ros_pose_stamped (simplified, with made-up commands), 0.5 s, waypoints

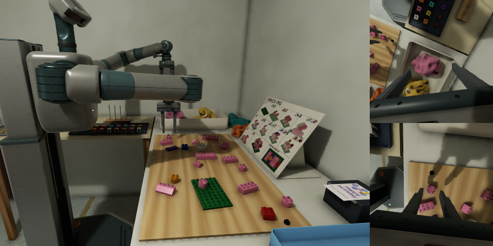R 488 143 62, 0 0 -100, 97 -23 0, 50. L 539 480 291, 0 0 -100, -35 94 0, 128. Base. Camera 279 -931 429, 26 92 -28, 96 -27 2
right_pose: {position: {x: 0.4876, y: 0.1427, z: 0.0623}, orientation: {x: 0.785, y: 0.620, z: 0.000, w: 0.002}}
right_gripper: {position: 0.0502}
left_pose: {position: {x: 0.5391, y: 0.4801, z: 0.2907}, orientation: {x: 0.179, y: -0.984, z: 0.002, w: 0.000}}
left_gripper: {position: 0.1280}
base: {forward: 0.0000, left: 0.0000, turn_left: 0.000}

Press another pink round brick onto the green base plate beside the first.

right_pose: {position: {x: 0.4866, y: 0.1433, z: 0.0285}, orientation: {x: 0.788, y: 0.616, z: -0.001, w: 0.002}}
left_pose: {position: {x: 0.5391, y: 0.4802, z: 0.2907}, orientation: {x: 0.179, y: -0.984, z: 0.003, w: 0.000}}
